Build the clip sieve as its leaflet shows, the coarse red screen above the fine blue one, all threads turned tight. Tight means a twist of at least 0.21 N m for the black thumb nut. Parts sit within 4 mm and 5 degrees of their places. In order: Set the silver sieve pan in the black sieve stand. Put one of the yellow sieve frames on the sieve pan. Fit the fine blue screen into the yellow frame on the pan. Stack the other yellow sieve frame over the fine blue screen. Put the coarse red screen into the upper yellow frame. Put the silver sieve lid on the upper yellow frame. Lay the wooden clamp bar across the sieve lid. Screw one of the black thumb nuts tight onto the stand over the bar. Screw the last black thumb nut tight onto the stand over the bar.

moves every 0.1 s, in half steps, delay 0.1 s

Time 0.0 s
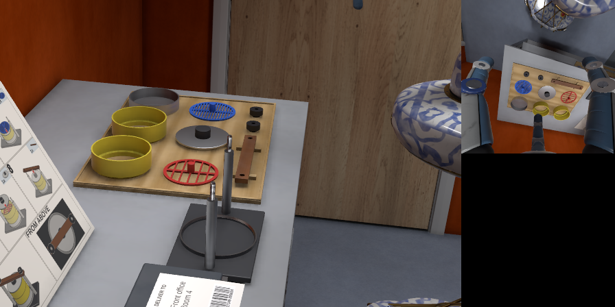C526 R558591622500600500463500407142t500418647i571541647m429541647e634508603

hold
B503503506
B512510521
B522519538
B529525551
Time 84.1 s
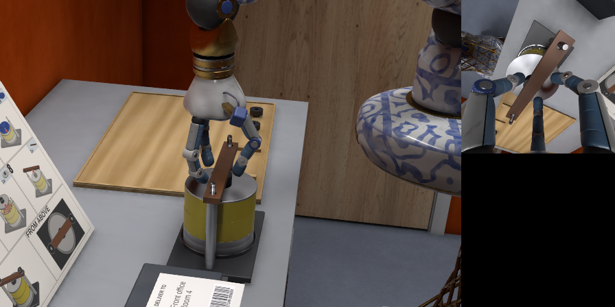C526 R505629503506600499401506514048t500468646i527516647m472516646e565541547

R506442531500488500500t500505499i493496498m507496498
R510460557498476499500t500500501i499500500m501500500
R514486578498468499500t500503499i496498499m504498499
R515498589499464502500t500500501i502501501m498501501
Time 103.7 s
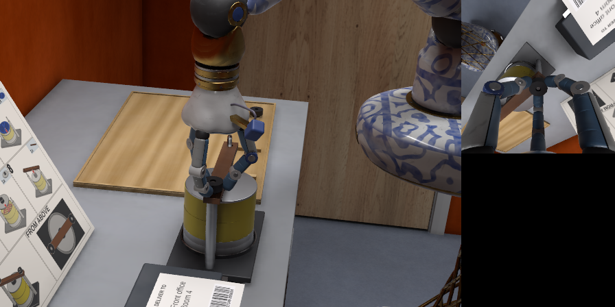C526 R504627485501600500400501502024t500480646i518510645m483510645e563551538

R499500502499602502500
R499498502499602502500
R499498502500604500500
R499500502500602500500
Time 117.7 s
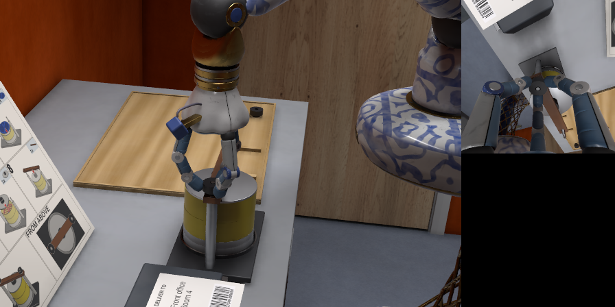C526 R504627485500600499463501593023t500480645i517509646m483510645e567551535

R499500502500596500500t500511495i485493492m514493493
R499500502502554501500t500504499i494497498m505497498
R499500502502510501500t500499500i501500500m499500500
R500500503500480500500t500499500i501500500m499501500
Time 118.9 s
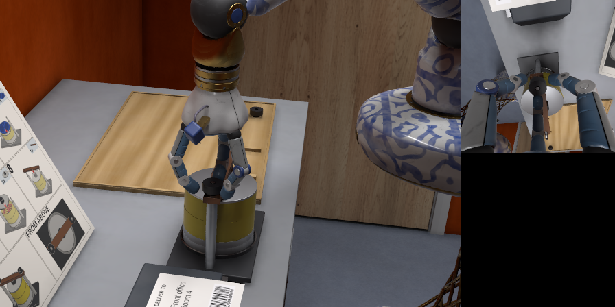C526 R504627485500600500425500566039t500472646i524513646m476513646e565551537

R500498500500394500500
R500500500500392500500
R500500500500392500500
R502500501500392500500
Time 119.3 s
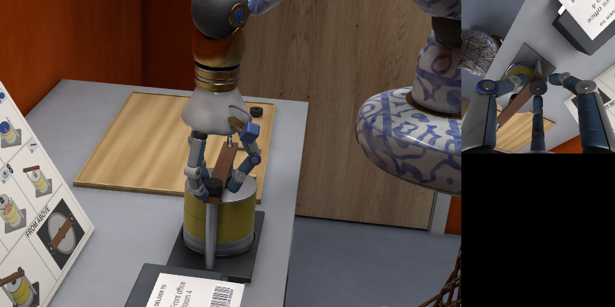C526 R504627485500600500400500490040t500472646i524514646m476514646e563551539

R502498501500392500500
R500498500500394500500
R500500500500394500500
R500500500500394500500
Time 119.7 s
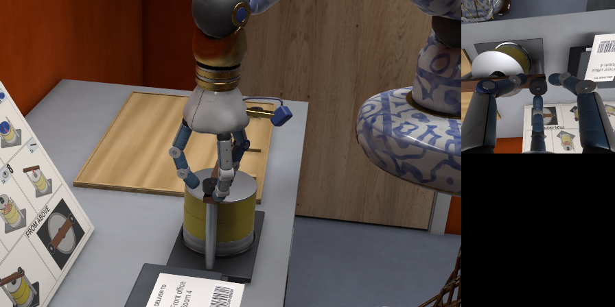C526 R504627485500600500439500421040t500472646i524514646m476514646e560551542

R500500500500394500500
R500500500500394500500
R500500500500392500500
R500498500500394500500
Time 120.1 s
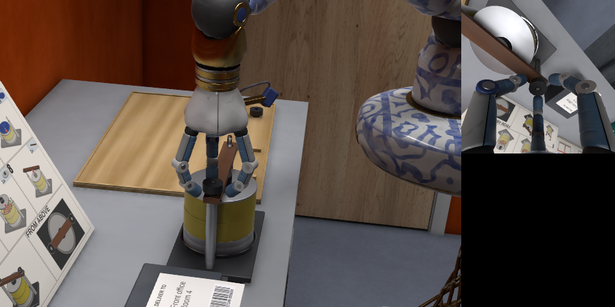C526 R504627485500600500516500401040t500472646i524514646m476514646e558552544

R500498500502394501500
R502498501500394503500
R502500501500392500500
R499500502500392500500
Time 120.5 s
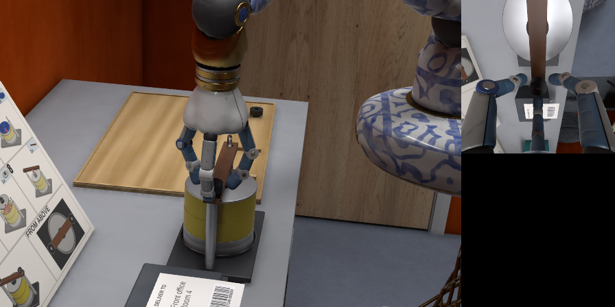C526 R504627485499600500583501444040t500472646i524514646m476514646e556552547

R498500499500394500500t500502500i499499500m501500500
R500498500500394500500t500504500i497498500m503498500
R500498500499398502500
R500500500499418502500t500504501i497498501m503498501
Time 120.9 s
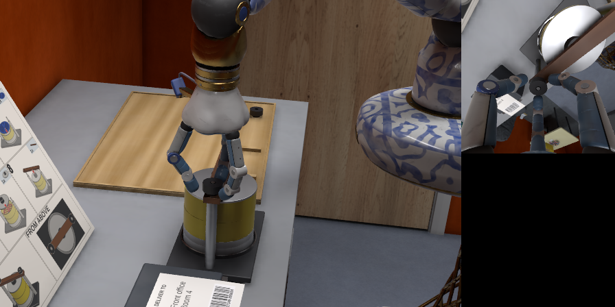C526 R504627485500600500597500522038t500473646i523513646m476513646e553554549

R502500501500440500500t500504500i497498500m503498500
R502500501500468500500t500505500i496498500m504498500
Rt500501500i499499500m502500500
Rt500506498i493496497m507496497
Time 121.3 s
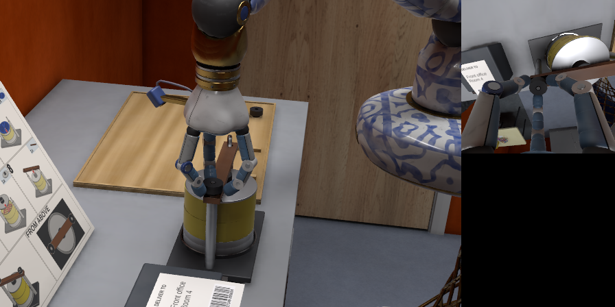C526 R504627485500600500577500564029t500478647i520511646m480511646e552555550

Rt500512495i485492493m514492493
R500498500500504500500t500518491i478488487m521488487
R500498500501518498500t500518491i478488487m521488487
R500498500501536498500
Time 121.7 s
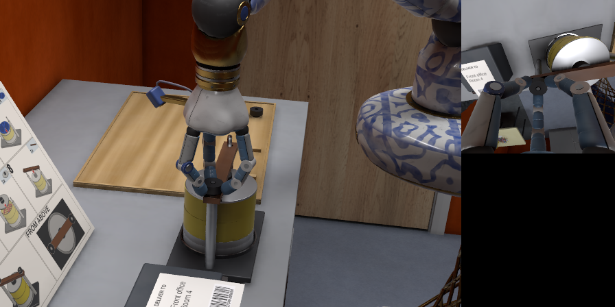C526 R504627485500600500578500562024t500480646i517510646m483510645e552555550

R500498500500564500500
R502498501500588500500i479487487
R502498501500598500500
R500498500500600500500
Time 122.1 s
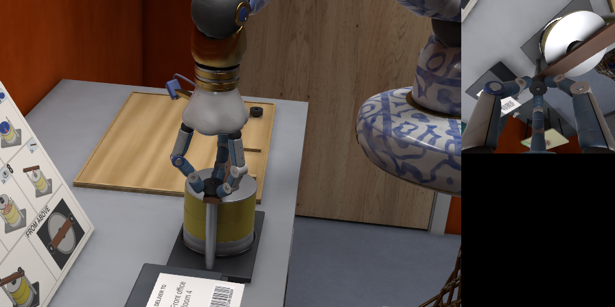C526 R504628485500600500599500513023t500481646i517510645m483510645e553554549

R502498501500602500500
R502498501501600498500
R502498501500600497500
R502498501498600499500
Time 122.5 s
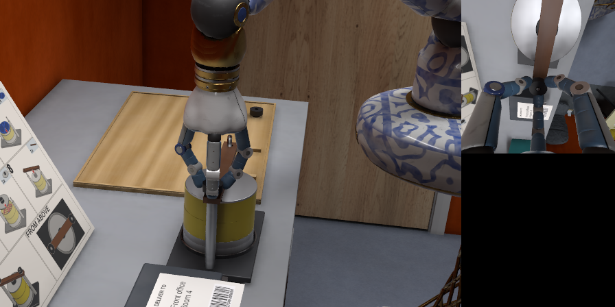C526 R504628485500600500581500441023t500481646i517510645m483510645e556553547

R502498501500600500500
R500498500500602500500
R500498500500602500500
R502498501500600500500
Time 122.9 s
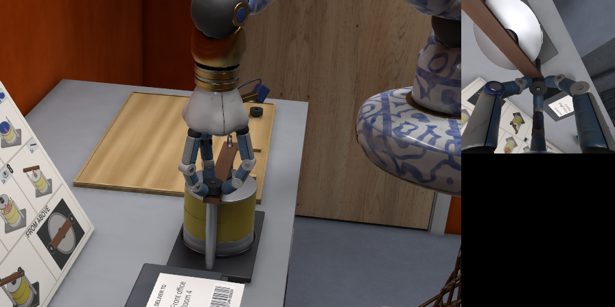C526 R504627485500600500517500401023t500481646i517510645m483510645e558551545

R502500501500602500500
R502500501500600500500
R500498500498600499500
R500500500498600499500
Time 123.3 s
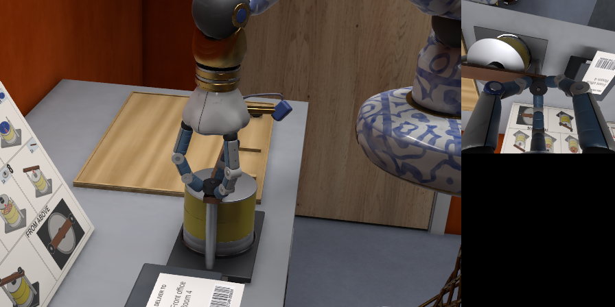C526 R504627485500600500444500417023t500481646i517510645m483510645e560551542

R500500500500602500500
R500500500500600500500
R500500500500600500500
R500500500500598500500
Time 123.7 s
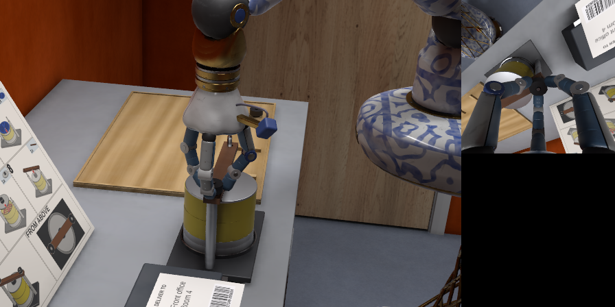C526 R504627485500600500402500480023t500481646i518509645m483510645e562550540

R500500500500580500500m519486488
R500500500500560500500
R499500502500552500500t500517491i477491487
R499500502500548500500i475493487m517483488
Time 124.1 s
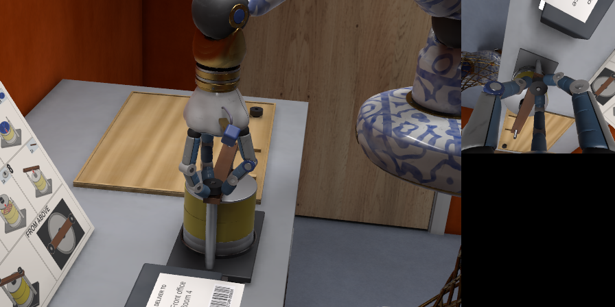C526 R504627485500600500406500535024t500481646i520506645m485512645e564551538

R500500500500536500500
R500498500500522500500i474496487m515481489
R500498500500518500500
R500500500500518500500i473497487m513480489
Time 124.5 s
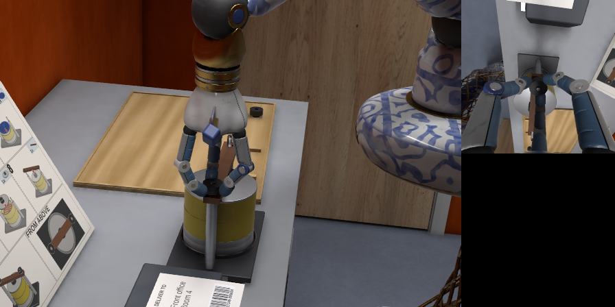C526 R504627485500600500417500556023t500481646i520506645m486513645e565551537

R499500502500518500500
R500500500500496500500m513478488
Ri473498486
hold
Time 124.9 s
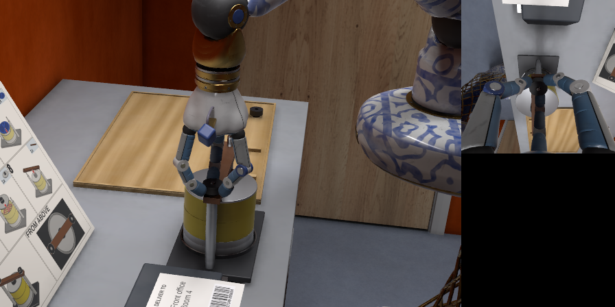C526 R504628485500600500419500559023t500481645i519507645m485512645e565551537

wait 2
Rt500512494i481497491m511485492
Rt500504498i494499498m503495498
Rt500499500i501500500m500501500
Rt500499500i501501500m499501500
Rt500498500i501501500m498500500
Rt500498500i501502500m498500500
Rt500496500i502503500m496501500
hold
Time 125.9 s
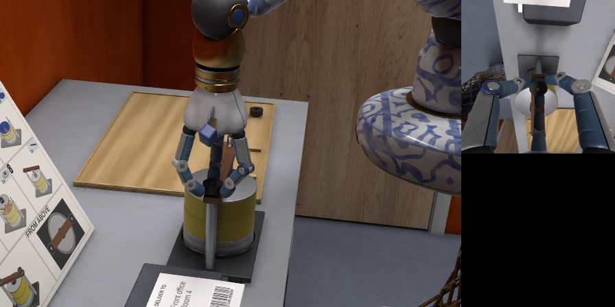C526 R504628485500600500419500559029t500478646i521508646m482513645e565551537

Rt500497500i502502500m497501500
Rt500498501i501503501m497500501
R500496500t500498501i501503501m497500501
R500484500
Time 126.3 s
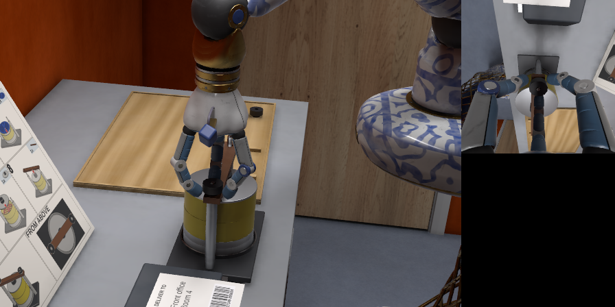C526 R504628485500600500419500559036t500474646i523512646m478514646e565551537

R502472507500498500500t500498500i502502500m497501500
R503464528500492500500t500498500
R508466553500482500500m498500500
R513478580500472500500
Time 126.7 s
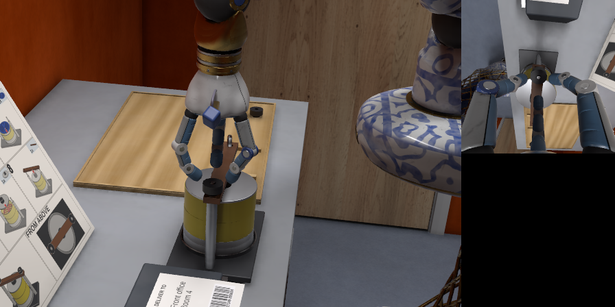C526 R504621489500600500417500555041t500472647i525514646m475515646e566547539

R516492601500466500500
R517498609500464500500
R517500609501464498500
R517502609503464500500
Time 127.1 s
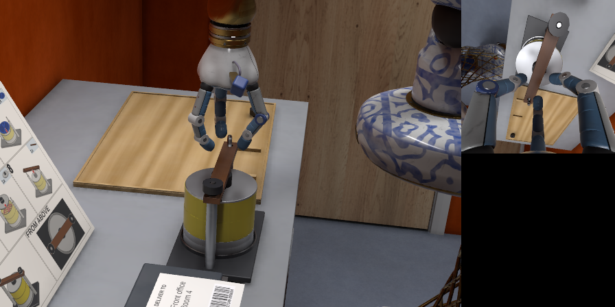C526 R508620511500600499405500532042t500471647i525514646m475514646e571531552

R516502608503464500500
R516506608501464498500
R516510608501462498500
R516514608501462498500
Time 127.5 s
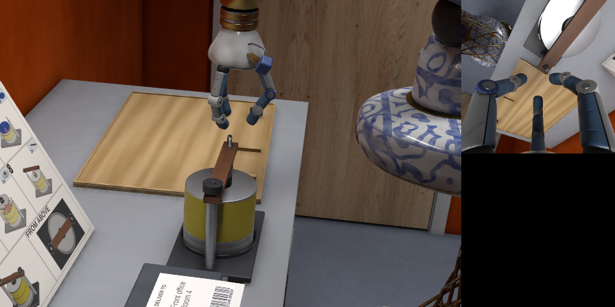C526 R512621535500600499400500505042t500471647i525514646m475514646e576522566

R515518605503464500500
R515524605503464500500
R515526605501464498500
R515526605501464498500
